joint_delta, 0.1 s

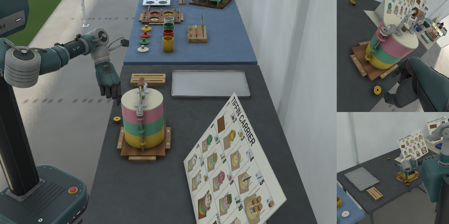R joints 71 4 -96 95 39 -106 123, 489 102 109, 1 0 -100, 84 -55 1, 25, tips 15 19 124, 15 75 125, 6 44 74, -10 41 66, -22 39 59. Torso joints 773. Base. Camera 1269 -787 867, -43 69 -58, 85 52 -1

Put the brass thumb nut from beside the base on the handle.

R468480480447488508548501t500500500i500501500m500500500r500500500l500500500 B500500500
